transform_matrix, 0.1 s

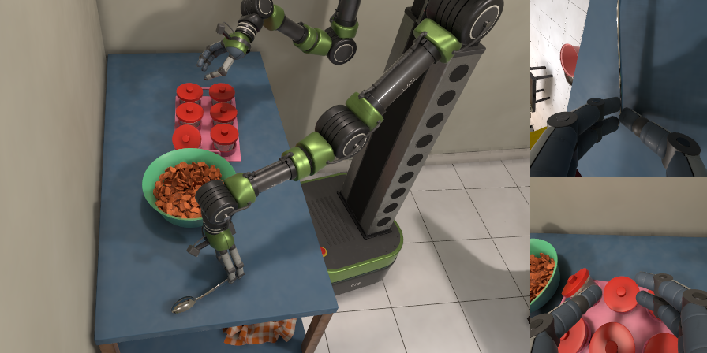R 558 -157 1001, 77 0 -64, 0 -100 0, 35, tips 0 -27 145, 12 26 146, -12 26 147. L 650 411 805, -18 55 -81, 16 -80 -58, 0, tips 0 9 144, 12 -5 146, -12 -5 145. Base. Camera 886 944 1839, -31 -59 -75, -93 35 11
right matrix: 0.642 0.002 0.766 0.558 -0.002 -1.000 0.005 -0.157 0.766 -0.005 -0.642 1.001; gripper: 0.035; thumb: 0.000 -0.027 0.145; index: 0.012 0.026 0.146; middle: -0.012 0.026 0.147
left matrix: 0.970 0.159 -0.182 0.650 0.235 -0.800 0.553 0.411 -0.058 -0.579 -0.813 0.805; gripper: 0.000; thumb: 0.000 0.009 0.144; index: 0.012 -0.005 0.146; middle: -0.012 -0.005 0.145
base: 0.000 0.000 0.000

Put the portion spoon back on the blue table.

right gripper: 0.036; thumb: 0.000 -0.027 0.146; index: 0.012 0.026 0.147
left matrix: 0.972 0.159 -0.175 0.651 0.231 -0.800 0.553 0.411 -0.053 -0.578 -0.814 0.800; thumb: 0.000 -0.016 0.129; index: 0.012 0.015 0.135; middle: -0.012 0.018 0.131
